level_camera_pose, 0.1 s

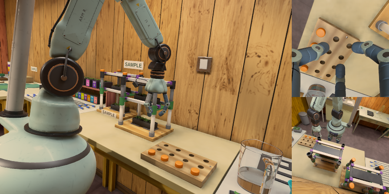R 51 212 757, 0 100 1, 62 0 79, 42, tips 0 -29 147, 25 15 147, -25 14 147. Base. Camera 401, 1 19 98, 100 -8 0
R513553439500600501562500579042t500500500i500500500m500500500 B500500500

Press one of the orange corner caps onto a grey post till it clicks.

R513565433500600500562500579043i500501501
